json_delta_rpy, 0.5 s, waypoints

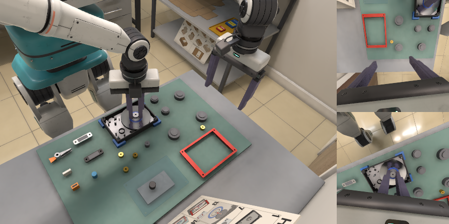R 388 44 41, 0 0 -100, 55 84 0, 18. L 548 253 137, 0 0 -100, -100 -7 0, 112. Base. Camera 767 -222 634, -42 46 -78, 66 75 9

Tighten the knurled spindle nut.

{"right": {"position": {"x": 0.0, "y": -0.1, "z": -0.1}, "rotation": {"roll": 0.1, "pitch": 0.1, "yaw": -45.9}, "grip": 0.26}, "left": {"position": {"x": 0.2, "y": 0.1, "z": 0.2}}, "base": {"forward": -0.2, "left": 0.0, "turn_left": 0.0}}
